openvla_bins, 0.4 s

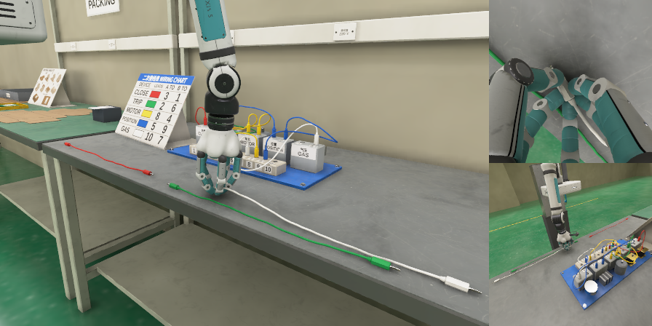R -66 59 771, -8 94 34, 76 28 -59, 17, tips 0 -25 145, 9 -3 147, 7 9 146, -8 10 146, -13 -4 147. Camera 302, 2 -96 -29

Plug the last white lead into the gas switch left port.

129 98 119 128 128 128 25 128 133 125 122 130 121 124 123 121 131 123 121 134 130 121
